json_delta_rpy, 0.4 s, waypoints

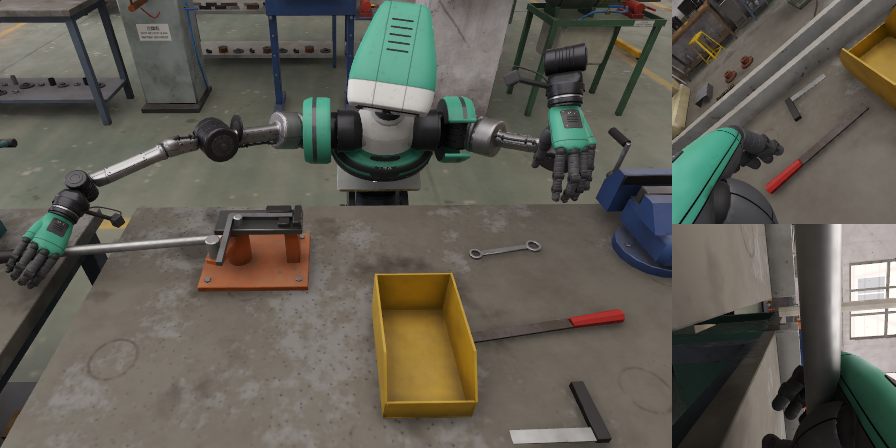R 639 -800 45, 48 -60 -64, 87 40 28, 22, tips 16 28 124, 21 65 125, 4 65 125, -12 65 122, -27 68 109. L 566 262 242, 1 0 -100, -100 -1 -1, 96, tips 15 12 123, 21 -106 124, 4 -106 125, -13 -107 122, -28 -104 102. Camera 1270 -163 707, -77 1 -64, 1 100 0

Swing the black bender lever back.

{"right": {"position": {"x": 19.2, "y": 9.8, "z": 1.5}, "rotation": {"roll": -2.0, "pitch": 2.1, "yaw": -2.7}, "grip": 0.07, "thumb": {"thumb_x": -0.1, "thumb_y": 10.0, "thumb_z": -1.5}, "index": {"index_x": 0.0, "index_y": -0.9, "index_z": 0.0}, "little": {"little_x": 0.4, "little_y": -0.7, "little_z": 0.0}}, "left": {"position": {"x": 0.5, "y": -0.3, "z": -1.0}}}
